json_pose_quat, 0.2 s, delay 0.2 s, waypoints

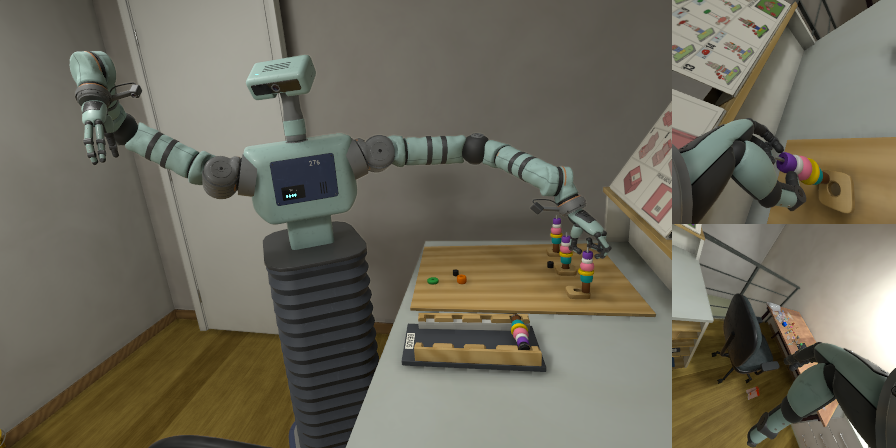R 339 -421 513, 0 0 -100, 100 0 0, 81, tips 13 -10 103, 18 89 104, 3 90 105. L 450 624 118, 0 0 -100, -94 -33 0, 18, tips 14 -17 90, 14 -61 92, 5 -36 58. Base. Camera 1279 -111 565, -95 15 -29, 19 97 -13
{"right": {"position": [0.339, -0.421, 0.513], "rotation": [0.000, 0.707, 0.707, 0.001], "gripper": 0.081, "thumb": [0.013, -0.010, 0.103], "index": [0.018, 0.089, 0.104], "middle": [0.003, 0.090, 0.105]}, "left": {"position": [0.450, 0.624, 0.118], "rotation": [0.001, 0.816, -0.577, 0.001], "gripper": 0.018, "thumb": [0.014, -0.017, 0.090], "index": [0.014, -0.061, 0.092], "middle": [0.005, -0.036, 0.058]}, "base": [0.000, 0.000, 0.000]}

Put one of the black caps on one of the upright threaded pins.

{"right": {"rotation": [-0.001, 0.707, 0.707, 0.000]}, "left": {"position": [0.443, 0.636, 0.158], "rotation": [0.000, 0.815, -0.579, 0.001], "gripper": 0.020, "thumb": [0.013, -0.017, 0.090], "middle": [0.005, -0.036, 0.061]}, "base": [0.001, 0.000, 0.000]}
